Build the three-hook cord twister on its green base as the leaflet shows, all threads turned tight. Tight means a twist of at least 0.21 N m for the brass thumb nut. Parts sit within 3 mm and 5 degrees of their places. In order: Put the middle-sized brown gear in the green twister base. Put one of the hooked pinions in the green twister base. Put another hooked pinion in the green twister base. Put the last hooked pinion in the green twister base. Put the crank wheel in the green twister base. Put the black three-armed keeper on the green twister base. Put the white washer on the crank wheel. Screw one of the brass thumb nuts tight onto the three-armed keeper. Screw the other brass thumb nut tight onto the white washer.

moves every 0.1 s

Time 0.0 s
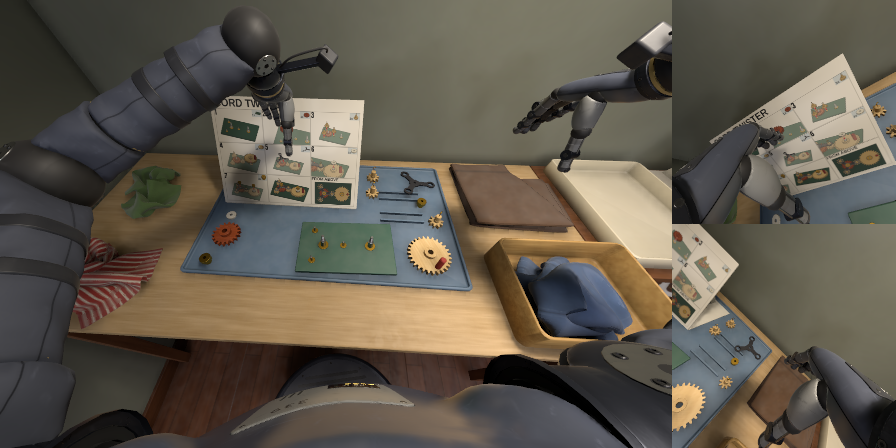C552 R594558342500600500488500599096t515488623i521606624m504606625r487607622l472604602e632565272 L473570370500600500512500401096t515512623i521394624m504394625r487393622l472396602e409547306

hold
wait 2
Re500498497 Le499498500
R500501500 L500501500
Re500498495 Le498495499
Re499497495 Le497493499
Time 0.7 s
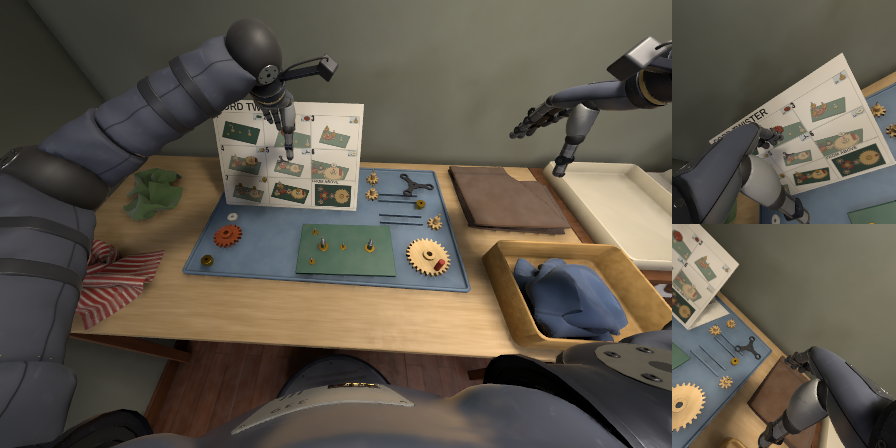C552 R594561342500600500488500599096t515488623i521606624m504606625r487607622l472604602e631568271 L473574370500600500512500401096t515512623i521394624m504394625r487393622l472396602e409549306

Re498497496 Le497492499
Re497499496 Le498493499
Re496498495 Le498492499
Re496498495 Le498490498
Re496498495 Le498491498
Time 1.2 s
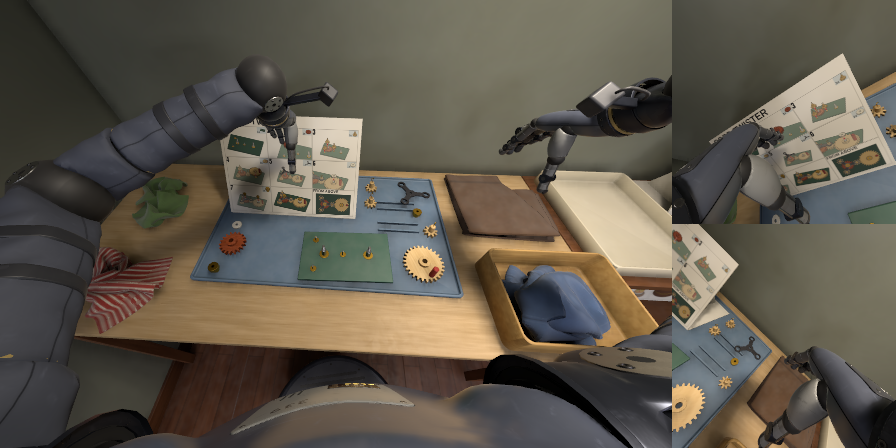C552 R594571342500600500488500599096t515488623i521606624m504606625r487607622l472604602e630576268 L473584370500600500512500401096t515512623i521394624m504394625r487393622l472396602e408554306

Re496497495 Le498492498
Re495497494 Le498492498
Re495496493 Le498490498
Re495495493 Le498490498
Re495495493 Le499491498
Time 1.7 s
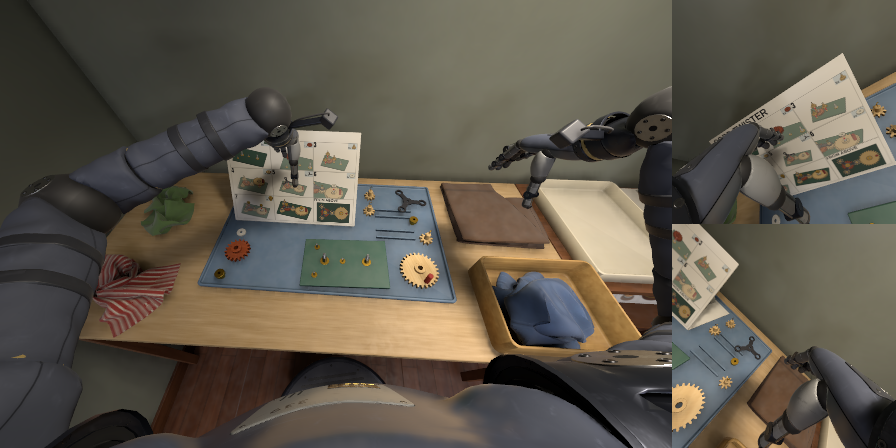C552 R594582342500600500488500599096t515488623i521606624m504606625r487607622l472604602e627585265 L473594370500600500512500401096t515512623i521394624m504394625r487393622l472396602e407560305

Re495495493 Le499490498
Re495494492 Le499491498
Re495493492 Le499490498
Re495494492 L500499499e499491498
R500499500e496495494 Le500493498
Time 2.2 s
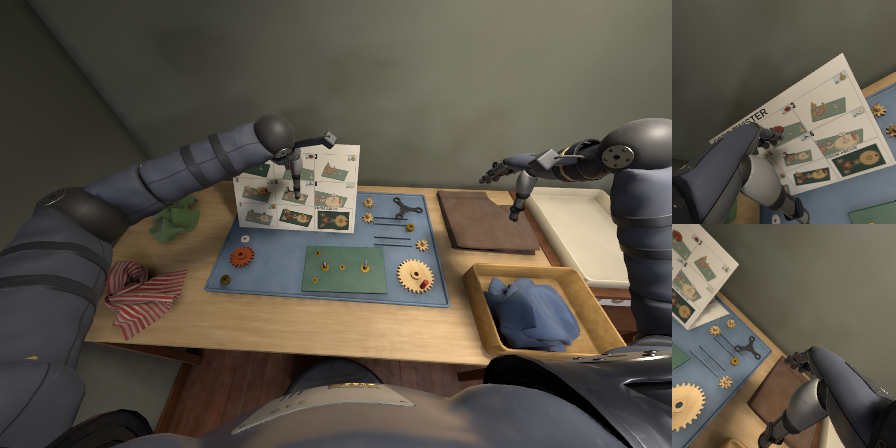C552 R594592342500600500488500599096t515488623i521606624m504606625r487607622l472604602e624592260 L473605370500600500512500401096t515512623i521394624m504394625r487393622l472396602e407565304

Re497496496 Le500495499
R500499500
Re499498499 Le500498500
hold
hold
